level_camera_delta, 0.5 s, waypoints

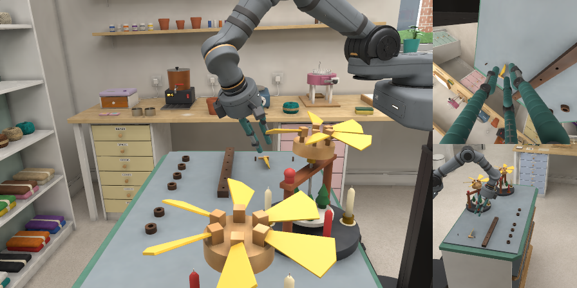R 117 310 880, 37 86 34, -33 47 -82, 28. Base. Camera 1256, -1 33 94, 100 4 0

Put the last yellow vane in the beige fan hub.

R509564574508505491500 B500500500
